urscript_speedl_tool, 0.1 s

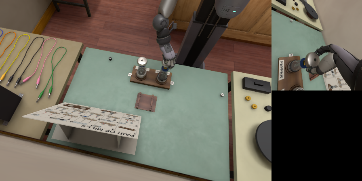R 172 686 467, 0 100 0, 47 0 -88, 48, tips 13 8 104, 20 69 106, 5 69 105, -8 32 49. Base. Camera 897, 1 91 41, 100 -2 0

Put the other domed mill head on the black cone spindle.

speedl(in_tool([-0.004, -0.001, 0.026, 0.00, 0.00, 0.00]), a=5)
rq_move(151)
set_thumb([0.000, 0.000, 0.000])
set_index([0.000, 0.000, 0.000])
set_middle([0.000, 0.000, 0.000])
set_ring([0.000, 0.000, 0.000])
set_base([0.000, 0.000, 0.00])
